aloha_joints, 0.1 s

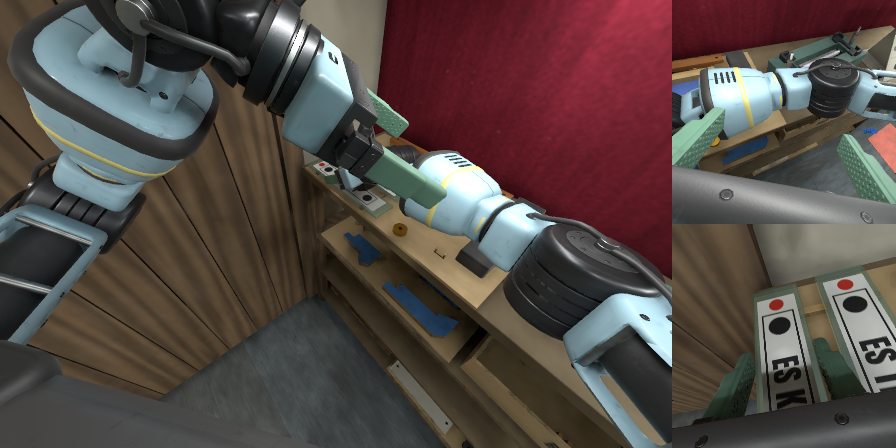R joints 109 -4 -85 40 -90 30 -14, 746 120 33, 51 63 -58, 77 -64 -1, 57. L joints 107 26 -41 121 -95 80 14, 440 -9 295, 22 -79 -58, -96 -26 0, 110. Torso joints 347. Base. Camera 212 16 427, 67 14 -73, 20 -98 0
[1.861, 0.451, -0.724, 2.109, -1.654, 1.389, 0.240, 1.00, 1.898, -0.066, -1.478, 0.690, -1.577, 0.530, -0.251, 0.52, 0.347, 0.000, 0.000, 0.000]

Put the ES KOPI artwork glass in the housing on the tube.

[1.862, 0.451, -0.724, 2.110, -1.654, 1.389, 0.242, 1.00, 1.931, -0.049, -1.486, 0.729, -1.590, 0.549, -0.202, 0.45, 0.347, 0.000, 0.000, 0.000]
